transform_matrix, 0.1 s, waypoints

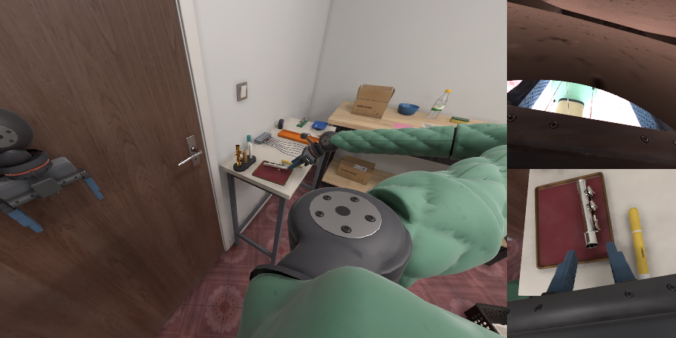R 326 -768 61, 64 10 -76, 15 -99 0, 42. L 639 -54 220, 0 0 -100, 0 -100 0, 110. Camera 105 -78 555, 44 -66 -60, -83 -56 0
right matrix: 0.751 0.155 0.642 0.326 0.119 -0.988 0.099 -0.768 0.649 0.002 -0.760 0.061; gripper: 0.042
left matrix: 1.000 0.001 -0.002 0.639 0.001 -1.000 0.002 -0.054 -0.002 -0.002 -1.000 0.220; gripper: 0.110

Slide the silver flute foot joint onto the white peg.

right matrix: 0.753 0.152 0.640 0.349 0.115 -0.988 0.100 -0.764 0.648 -0.002 -0.762 0.033
left matrix: 1.000 0.001 -0.001 0.639 0.001 -1.000 0.001 -0.054 -0.001 -0.001 -1.000 0.221
